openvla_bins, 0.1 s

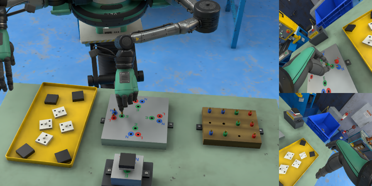R -390 -57 1130, 0 73 68, 15 67 -73, 96, tips 15 -12 123, 21 106 124, 4 106 125, -13 107 122, -28 104 102. L -61 46 1296, 0 73 68, -6 -68 73, 2, tips 16 -33 125, 16 -57 126, 7 -45 63, -10 -43 56, -22 -42 51. Base. Camera 997, 0 -74 -68

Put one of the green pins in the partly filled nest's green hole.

128 128 128 128 128 128 255 128 128 128 128 128 128 128 128 128 128 128 128 128 128 128 128 130 129 127 129 127 0 128 128 128 128 128 128 128 128 128 128 128 128 128 128 128 128 128 128
